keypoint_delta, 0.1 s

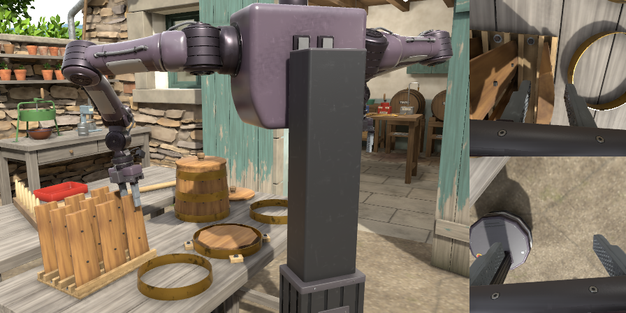R 455 271 1473, 0 100 -1, 95 1 31, 110. L -340 393 1233, 15 99 -4, 83 -15 -53, 41. Base. Camera 594, 0 19 98, 100 1 0

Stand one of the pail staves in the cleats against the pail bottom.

R507501503498499506502499495 L501502501465506521531494478 B500500500
